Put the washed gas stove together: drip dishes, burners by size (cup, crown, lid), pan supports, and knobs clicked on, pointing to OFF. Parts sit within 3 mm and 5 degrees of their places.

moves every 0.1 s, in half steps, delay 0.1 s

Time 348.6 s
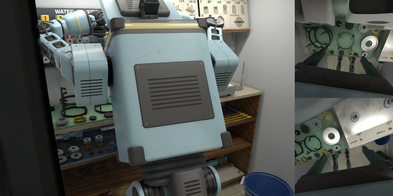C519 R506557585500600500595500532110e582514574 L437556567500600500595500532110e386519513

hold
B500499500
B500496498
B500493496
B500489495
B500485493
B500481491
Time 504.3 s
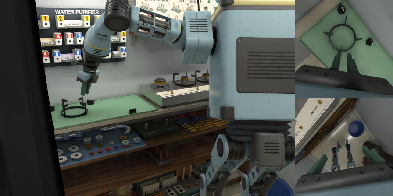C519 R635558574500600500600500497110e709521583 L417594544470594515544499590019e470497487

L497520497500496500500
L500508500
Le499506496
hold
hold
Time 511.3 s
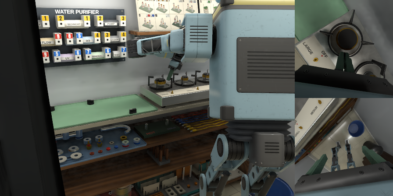C519 R635558574500600500600500497110e709521583 L530592614467594510530500595010e485538565

hold
hold
hold
L499472498
L494446491499496498500
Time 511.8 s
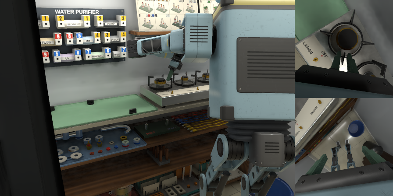C519 R635558574500600500600500497110e709521583 L530592614467594510530500595019e485538565

L476448473500480494500
L456466453500462489500
L440486446501452487500
L432502447503448486500
L428512447503446486500
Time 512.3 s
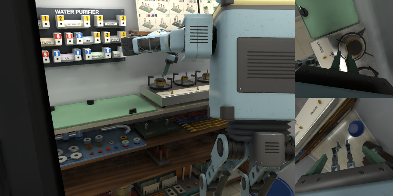C519 R635558574500600500600500497110e709521583 L522582605472596504506498600019e477534556

L423512446503446486500
L419512446503448486500
L419512448504448488500
L420514450504448488500
L417514453503448486500
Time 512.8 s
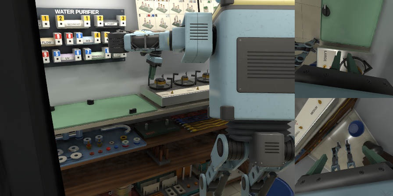C519 R635558574500600500600500497110e709521583 L499586589487599496452497588019e464524525

L416514456506446487500
L416514460508446488503e497466415
L415516464510448492500
L417516470511448496500
L416516473514448499500
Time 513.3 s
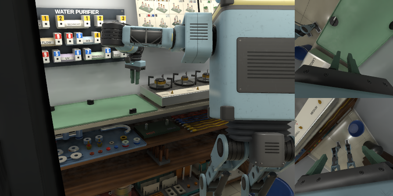C519 R635558574500600500600500497110e709521583 L478589579498600499419499558022e463517507

L415516475514448499500
L413518476514448497500
L412518479514446497503e507492467
L410518479514446499500e506498472
L417516481513452499500
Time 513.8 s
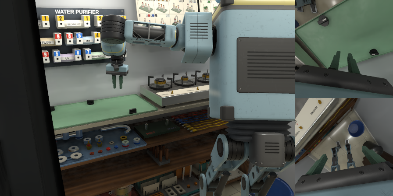C519 R635558574500600500600500497110e709521583 L453594571498599513400497507025e465511494

L447510486508470499500
Le501482504
Le501476513
L502502499500500500500e501476513
Le501480513
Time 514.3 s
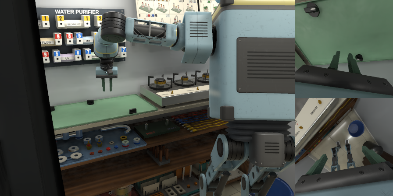C519 R635558574500600500600500497110e709521583 L444596569496598517401498488025e466508494

Le501478514
L476504494504486499500
L441510487508464499500
L415516480511452500500
L404518475512448504500
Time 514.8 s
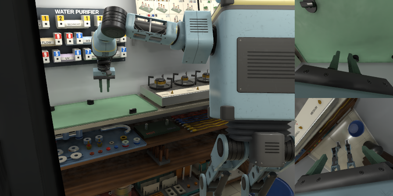C519 R635558574500600500600500497110e709521583 L438597567494598519403499475025e466504496

L400516475510446509500
L403516476509448512500
L400516475509448512500e494518517
L399516473509448512500e493526520
L400514475510448513500
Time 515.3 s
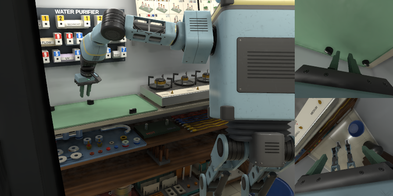C519 R635558574500600500600500497110e709521583 L408602560475594522430498429025e464509500

L401514472508446514500
L401514472507446512500
L402514474509446512500
L414516484508454510500
L430516497506466509500
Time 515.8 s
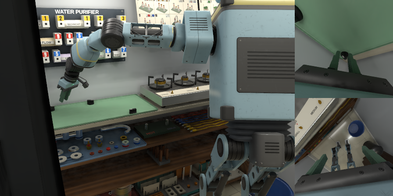C519 R635558574500600500600500497110e709521583 L382605552456589512473499404025e463520512

L449516513502478506500
L464516523500486504500
L472516528499490503500
L480512521499494503500
L492508512e528562562
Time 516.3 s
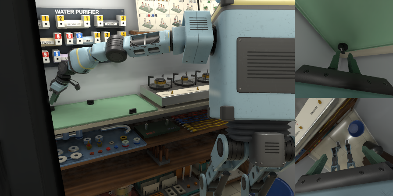C519 R635558574500600500600500497110e709521583 L371609556452587506489500401025e465536527

L497502503e521538537
Le508514516
L498498501
hold
hold
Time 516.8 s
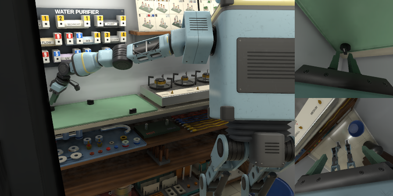C519 R635558574500600500600500497110e709521583 L370610558451587505490500401025e469544536

hold
L499494498500496500500e488478479
L505492491501494497500
L513492484501494497500
L515494483499494498500
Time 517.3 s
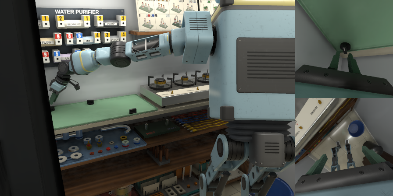C519 R635558574500600500600500497110e709521583 L370609557451587504492500400025e467539531

L515494488499494496500
L515494490500494496500
L521490481502486495503
L536484466507472491500
L548484458513462489505
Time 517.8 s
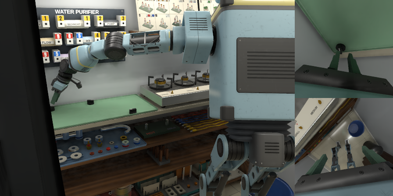C519 R635558574500600500600500497110e709521583 L374607553454589501500501400025e463529521

L548488458516456487500
L546492463516454485500
L546494465516454485500
L546494465518454485505
L544494465518454486500e506468461
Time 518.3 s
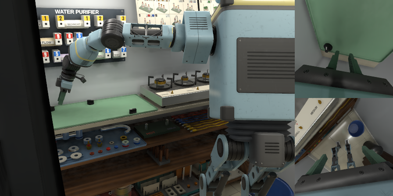C519 R635558574500600500600500497110e709521583 L387604543464593497539512409030e463515508

L545494467516456487500e506472461
L545494467516456485500
L544494465516454485505
L543494468516454487500
L543492468516456487500
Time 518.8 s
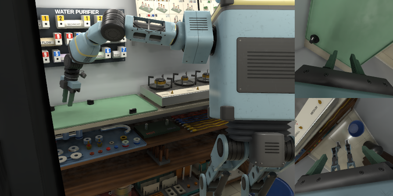C519 R635558574500600500600500497110e709521583 L399603533477597500575518436040e465506498

L543492468518456486500
L545492467518456486505
L543492468516456487500e518478459
L543492468516456487500e519482456
L543492468518454485500
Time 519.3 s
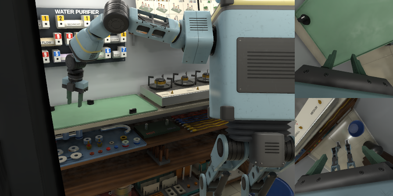C519 R635558574500600500600500497110e709521583 L411601525486599509596515476045e469498488

L543492468516456485504
L542492471516456487500
L537494475515462490500
L526494479512470491500
L516496487508482493500
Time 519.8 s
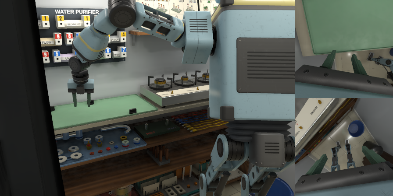C519 R635558574500600500600500497110e709521583 L423599516492598521598504518049e476493478

L510498492503490497500
L506500498501494497500
L502500499
L499500498500500500500
hold
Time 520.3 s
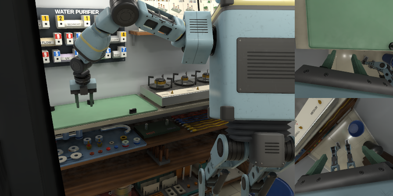C519 R635558574500600500600500497110e709521583 L426598515493597523596500529049e477491475

L500500500
B499501498
B495506492
B489514484
B482521475
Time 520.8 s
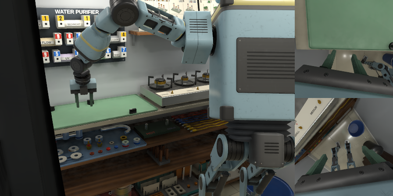C519 R635558573499600500600501496110e709521581 L425598516493597523596500528049e476491476

B477527468
B474531463
B473533460
B473534459
B473533460
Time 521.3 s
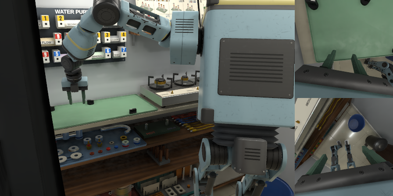C519 R629558558500600500599500484110e703521557 L413598526496597524599500516049e459491481

B475530464
B479525469
B485519477
B491512486
hold
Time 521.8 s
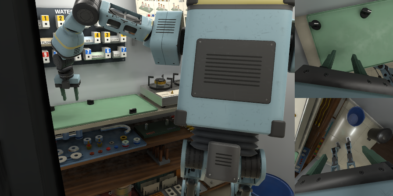C519 R619557542500600500596500471110e694521532 L402598540499597524600500503049e442491489

hold
hold
hold
hold
hold
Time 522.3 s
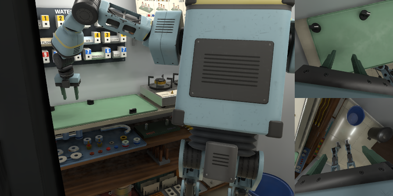C519 R620558543500600500596500471110e694521532 L402598540499597524600500502049e442491489

hold
hold
L486490508504496500500
L468484517507490502500
L444498528509486501500
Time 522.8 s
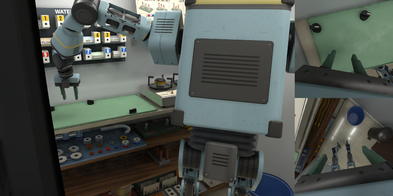C519 R620558543500600500596500471110e694521532 L401597541499597526600500503049e442492488

L425518538511486500500
L415528542513486501500e473574525
L414528542511484502500e477578530
L417528541511484502500
L421528539512484504500
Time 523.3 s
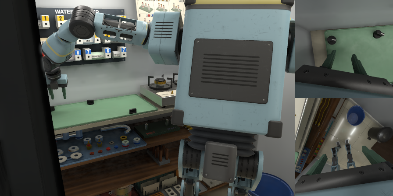C519 R620558542500600500596500471110e694521532 L379602551494593535598499518049e435511497

L441528530510488505500
L462528519506492504500
L481522507503494503500
L494512502
L499506498
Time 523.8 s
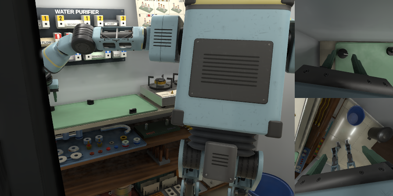C519 R620558543500600500596500471110e694521532 L368609557489591541596500527049e434522504

hold
hold
hold
hold
L498518505500498500500
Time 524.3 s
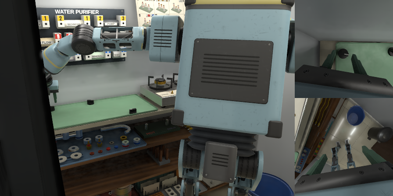C519 R620558542500600500596500471110e694521532 L368609556488591541596500527049e434522504

L497534510500496500500
L498536511
L498528505
L498520501
L499514498
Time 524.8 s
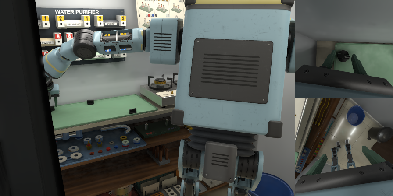C519 R620558543500600500596500471110e694521532 L367616558488591541596500528049e434527508

hold
L500502500
hold
L500500500500500500460
L500500500500500500460
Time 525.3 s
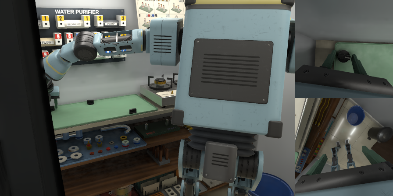C519 R620558542500600500596500471110e694521532 L367618558488591541596500528049e434529509

L500500500500500500460
L500500500500500500490
L500500500500500500490
L500500500500500500490
hold
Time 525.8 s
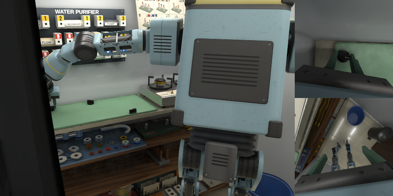C519 R620558542500600500596500471110e694521532 L367618558488591541596500528037e434529509

hold
hold
hold
L509484501500512500500
L522468500500524500500
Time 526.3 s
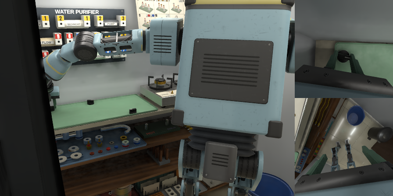C519 R620558542500600500596500471110e694521532 L367618558488591541596500528037e434529509

L539470502500538500500
L557482503499548498500
L571496505499552498500e502490467
L579502504500554500500
L581504505502554499500
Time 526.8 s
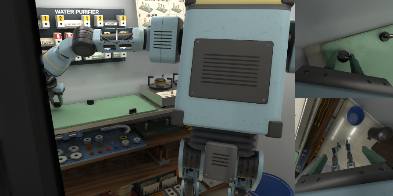C519 R620558542500600500596500471110e694521532 L379613559503591542600500492037e434523502

L582504502501554497500
L582504502499554498500
L582504502500554500500
L582504502500556500500
L582500502500556500500e500496496
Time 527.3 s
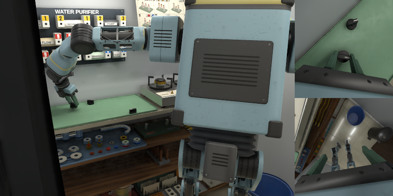C519 R620558543500600500596500471110e694521532 L404614560525591534580500440037e434520497

L581498503500554500500e499498498
L581496503499554498500
L576496502499554498500
L576494502500554500500
L574490503500554500500
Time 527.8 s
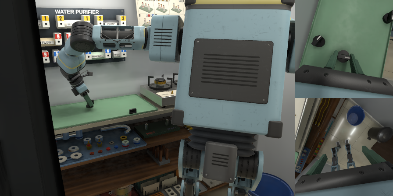C519 R620558542500600500596500471110e694521532 L423613561538591519545500410037e434518498

L572490502500554500500e499500513
L571488505499554498500
L569486505499554498500
L569484505500554500500
L567484506500554500500
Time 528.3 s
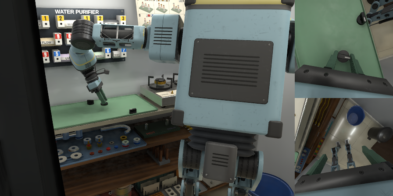C519 R620558542500600500596500471110e694521532 L443610562542591498494500400037e434516503

L567482506500554500500
L567480506500554500500e500508528
L565480507500554500500
L559482507499550498500
L536488505499530498500
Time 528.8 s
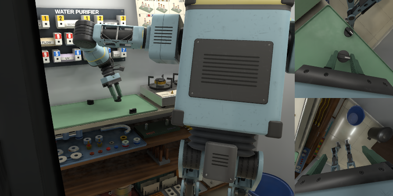C519 R620558542500600500596500471110e694521532 L461605564535591477446500416037e434517510

L511496502500510500500
hold
L499500498
L504498500500502500500
L527492504499522498500
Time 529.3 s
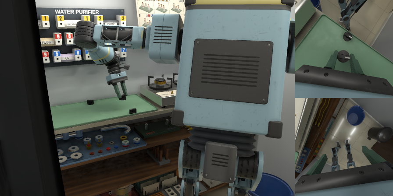C519 R620558542500600500596500471110e694521532 L465604564532591473435500424037e434518514

L552486507499542498500
L562484510500552500500
L563484512500554500500
L563484514500556500500
L562484515500554500500
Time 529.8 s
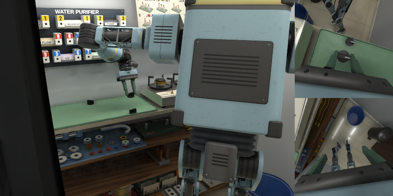C519 R620558542500600500596500471110e694521532 L480600567518591462410500457037e437522528

L562484516499554498500
L562486516499554498500
L561488519502554499500
L564488520502554499500e541516576
L562490521500554500500
